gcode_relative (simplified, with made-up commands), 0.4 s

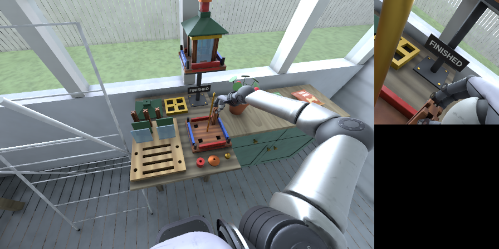R 573 -304 933, 2 28 -96, 100 -10 -1, 14, tips 15 25 104, 21 52 105, 6 52 105, -8 36 47. Base. Head -15 51. Camera 120 -21 1441, 61 -17 -78, -27 -96 0

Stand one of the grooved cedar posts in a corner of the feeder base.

G91 G1 X1.1 Y0.1 Z7.1 A0.1 B-0.5 C-0.1 S0.2
